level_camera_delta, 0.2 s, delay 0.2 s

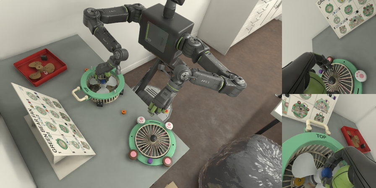R -129 864 739, 1 100 1, -99 1 -11, 19, tips 15 29 124, 24 63 125, 6 64 125, -10 42 56, -22 42 51. L 168 765 501, 0 100 0, 69 0 73, 57, tips 15 -11 124, 24 -82 125, 6 -83 125, -10 -40 66, -21 -40 59. Base. Camera 962, 9 79 60, 99 -12 0

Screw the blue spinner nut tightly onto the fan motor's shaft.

R499497501501516501509t500495500i500506500m500505500r500499500l500500501 L500499501500500500500t500500500i500499500m500499500r500500500l500500500 B500500500
